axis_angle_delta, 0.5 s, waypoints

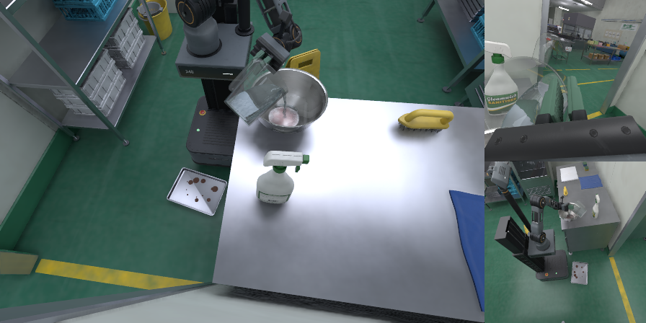R 425 264 1116, 88 -44 17, -47 -80 36, 10. Camera 941 308 1551, -45 -9 -89, -13 99 -4

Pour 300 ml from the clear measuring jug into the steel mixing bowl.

position: -0.6 0.6 0.1; rotation: -0.65 -0.76 -0.01 5.9; gripper: 0.0
